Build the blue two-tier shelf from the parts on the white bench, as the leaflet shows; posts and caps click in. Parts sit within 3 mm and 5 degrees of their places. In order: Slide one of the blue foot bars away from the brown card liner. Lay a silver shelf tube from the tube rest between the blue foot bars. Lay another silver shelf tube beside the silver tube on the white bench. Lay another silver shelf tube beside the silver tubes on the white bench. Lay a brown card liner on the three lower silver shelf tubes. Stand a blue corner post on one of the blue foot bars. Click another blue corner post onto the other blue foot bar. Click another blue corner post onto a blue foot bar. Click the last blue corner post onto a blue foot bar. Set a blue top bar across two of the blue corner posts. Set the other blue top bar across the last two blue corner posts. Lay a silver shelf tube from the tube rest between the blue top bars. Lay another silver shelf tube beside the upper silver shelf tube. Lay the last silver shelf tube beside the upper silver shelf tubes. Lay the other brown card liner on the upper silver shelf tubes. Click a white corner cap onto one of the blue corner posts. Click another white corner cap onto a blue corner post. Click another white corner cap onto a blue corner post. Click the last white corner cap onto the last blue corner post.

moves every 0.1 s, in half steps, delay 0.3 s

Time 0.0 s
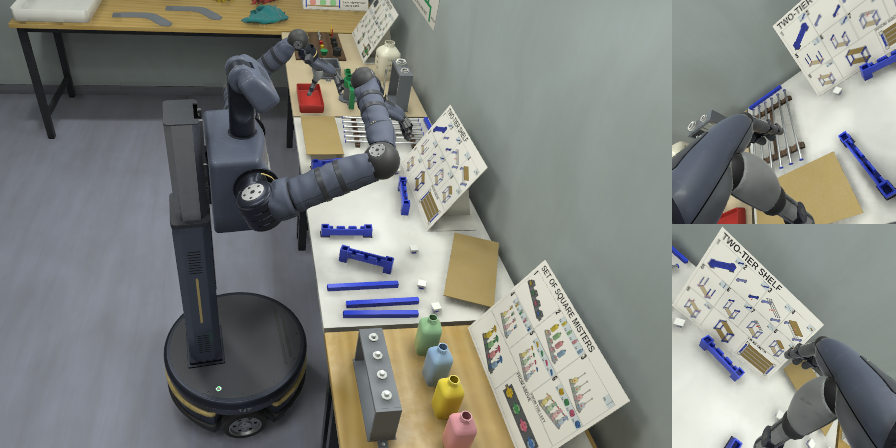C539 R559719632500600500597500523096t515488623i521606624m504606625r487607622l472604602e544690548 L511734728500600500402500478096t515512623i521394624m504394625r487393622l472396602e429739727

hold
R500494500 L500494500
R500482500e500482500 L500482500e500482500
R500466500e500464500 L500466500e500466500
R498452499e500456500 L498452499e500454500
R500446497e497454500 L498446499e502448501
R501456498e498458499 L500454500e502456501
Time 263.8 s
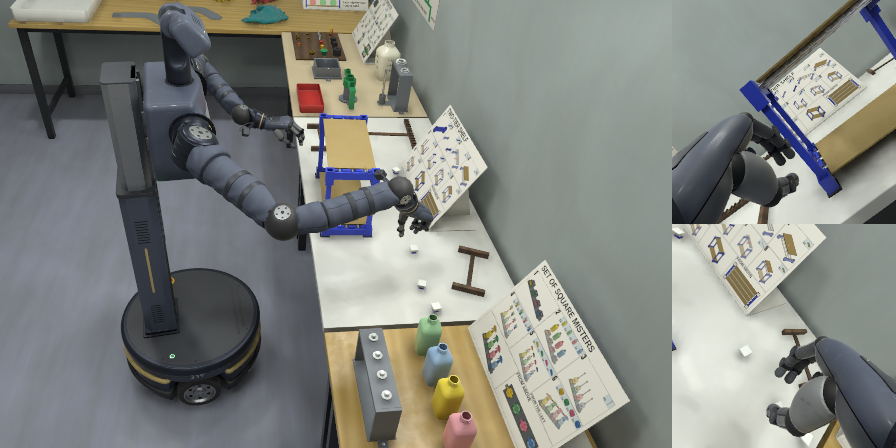C539 R574757562491600504583505555033t515523624i524571625m506571625r490540566l479539560e486720522 L487770695561579497421561505016t515469624i523437625m507438625r490460566l479460559e386725760

R534548570495528493500 L459466573504522520500
R517550560495524493500e513514543 L459464565505522518500
R497550543497518495500 L461464559507520517500
R486550531497516495500 L465462552505520515500
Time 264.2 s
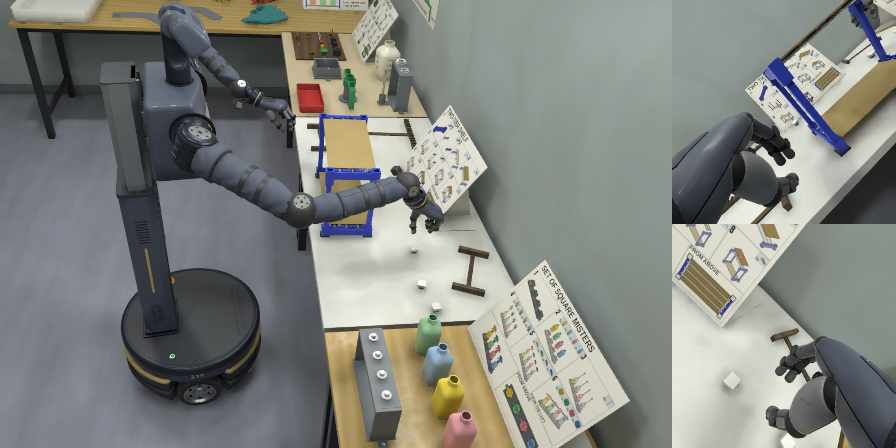C539 R588768578495600503594504533038t515521624i524573625m506573625r490540566l479539560e496724538 L477766715547588490414548519016t515469624i523437625m507438625r490460566l479460559e373693759

R487550521498512496500 L464454553507522517500
R492546509 L460442558508526518500
R496530502 L456434560510530519500
L455428557511532518500
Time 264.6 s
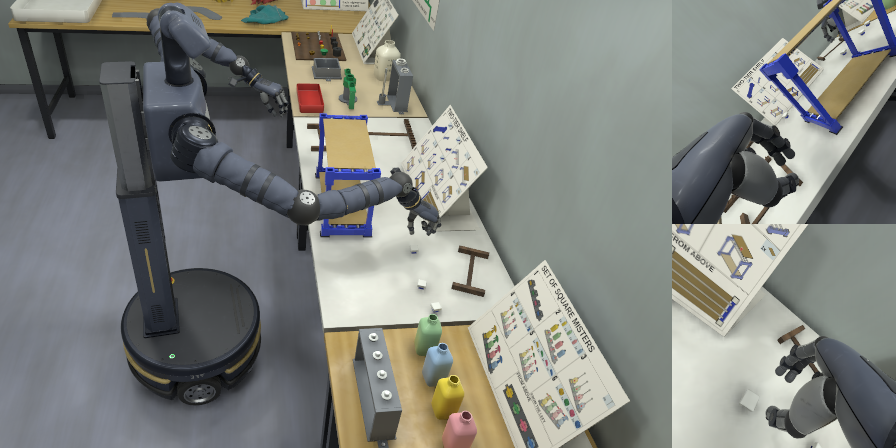C539 R590780590499600500599501515038t515520624i524573625m506573625r490540566l479539560e497728545 L467758730532594488413534537016t515469624i523437625m507438625r490460566l479460559e359689753

L457424552511530518500
L456420550512530516500e510492504
L459420544512528516500
L463422536511526515500
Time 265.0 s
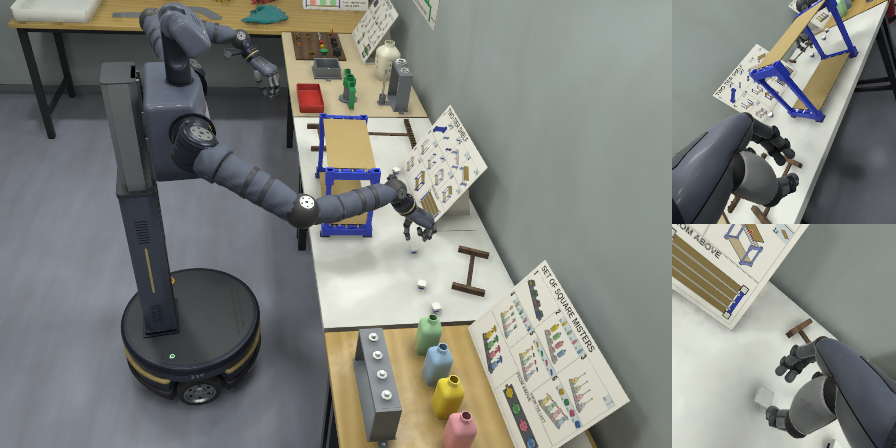C539 R589787591500600500599500513038t515520624i524573625m506573625r490540566l479539560e496731546 L456744743516598490420519556016t515469624i523437625m507438625r490460566l479460559e355688751

L471436527509522511500
L480454517506514508500
L491474508503508505500
hold
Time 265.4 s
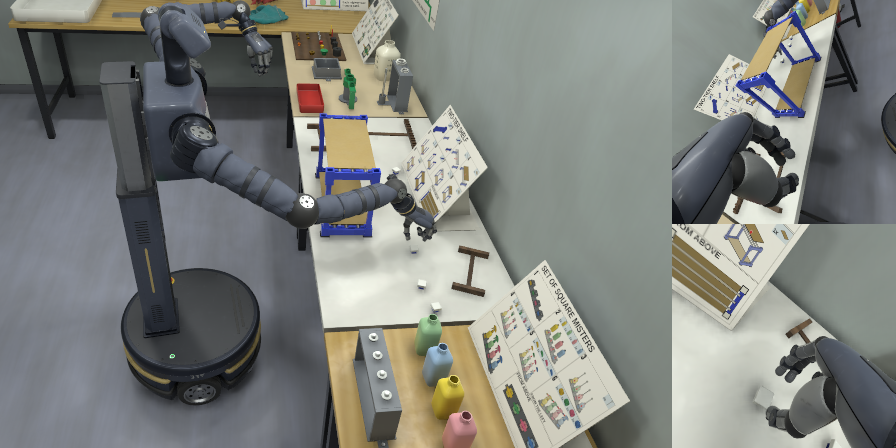C539 R589787591500600500599500513038t515520624i524573625m506573625r490540566l479539560e496731546 L446726753504600497432505573016t515469624i523437625m507438625r490460566l479460559e356687751

hold
hold
hold
hold
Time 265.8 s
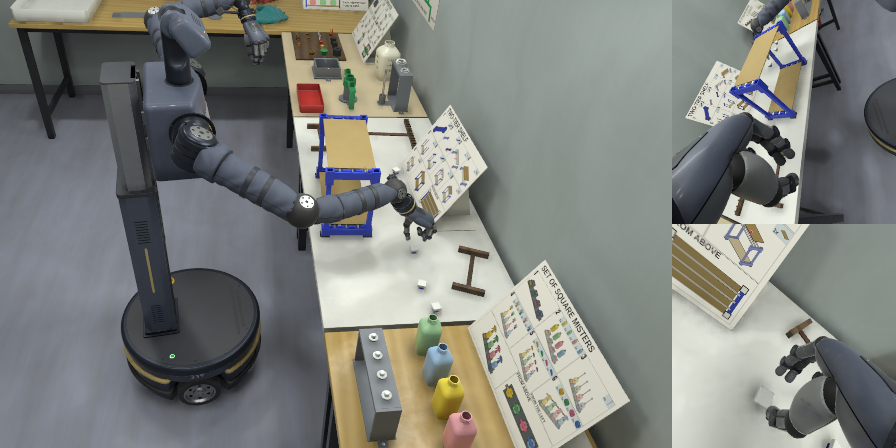C539 R589787591500600500599500513038t515520624i524573625m506573625r490540566l479539560e496731546 L443720756500600500437500578016t515469624i523437625m507438625r490460566l479460559e358688753

L501500498
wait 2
R500516500
R500532500
R500540500
R501540498
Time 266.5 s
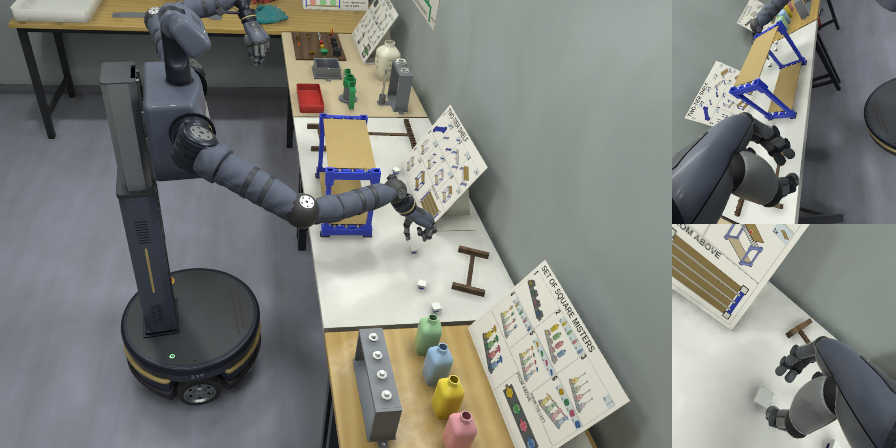C539 R589787591500600500599500513038t515520624i524573625m506573625r490540566l479539560e496731546 L444720756500600500437500578016t515469624i523437625m507438625r490460566l479460559e359688753

R500534497
R498526499
R499512502
hold
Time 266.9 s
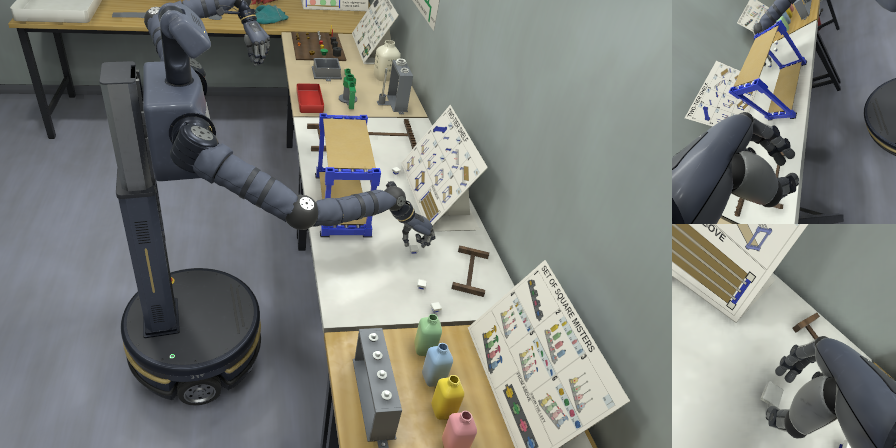C539 R589795591500600500599500513038t515520624i524573625m506573625r490540566l479539560e496734548 L444720756500600500437500578016t515469624i523437625m507438625r490460566l479460559e359688753

R500500500
Rt500505500i499495500m500496500
Rm500495500
Rt500505500i500494500m500495500
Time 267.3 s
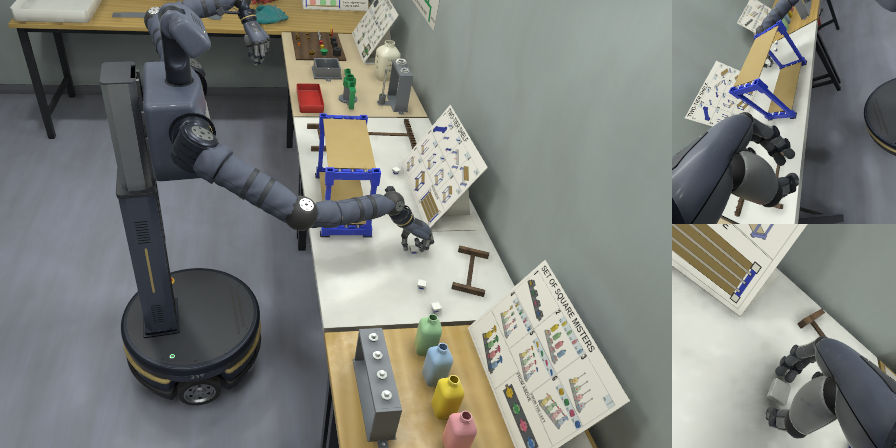C539 R589798591500600500599500513038t515520624i524573625m506573625r490540566l479539560e495736549 L444720756500600500437500578016t515469624i523437625m507438625r490460566l479460559e359688753

Rt500505500i500495500m500495500
Rt500504500i500495500m500495500
Rt500504500i500494500m500495500
Rt500504499i500497499m500498499
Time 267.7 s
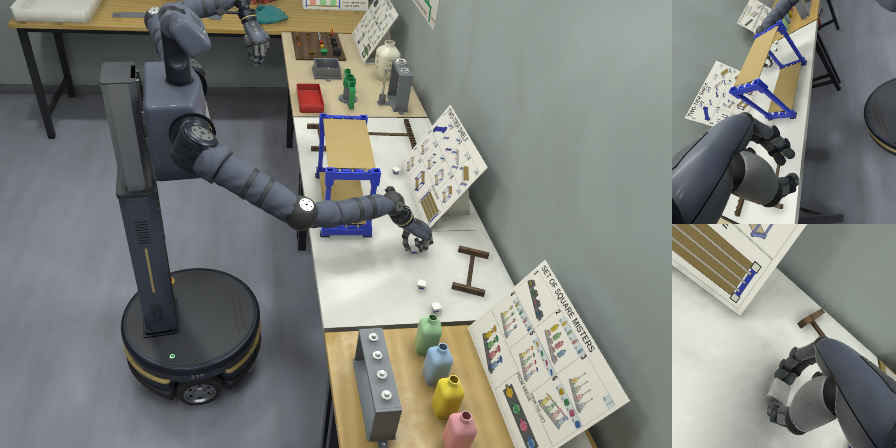C539 R589798591500600500599500513027t515526624i524568626m506568625r490540566l479539560e495736549 L444720756500600500437500578016t515469624i523437625m507438625r490460566l479460559e359688753

Rt501515496i499494498m499494497r500500498l500500498
Rt503526491i498490496m499490495r500500497
Rt503528490i498487496m499488495l501500497
R500498500i498486495m500487495r500500497
